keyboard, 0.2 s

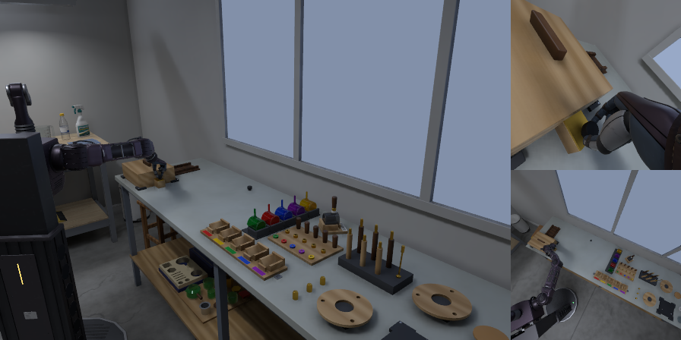R -556 659 1971, 0 100 0, 54 0 84, 12, tips 12 22 105, 13 56 105, 5 38 58, -8 34 53, -18 34 47. Base. Camera 732, -1 31 95, 100 2 0

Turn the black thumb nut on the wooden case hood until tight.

> z4 thumb -2 -13 2 index -2 12 2
